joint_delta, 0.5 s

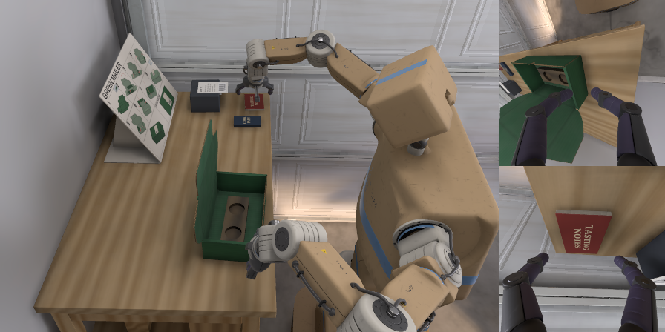R joints 120 45 -135 63 -79 -8 96, 464 -645 872, 8 -58 -81, 99 13 0, 104, tips 0 -61 146, 0 60 147. L joints 136 52 -115 122 -49 22 77, 398 181 952, 22 -50 -84, 13 86 -49, 28, tips 0 22 146, 0 -22 146. Torso joints 365. Base. Camera 352 833 1825, 6 -74 -67, -100 -9 1

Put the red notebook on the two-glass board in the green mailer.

R447498508494532488523483t500507500i500490500 L500500500501500500500501t500500500i500499500 B500500500
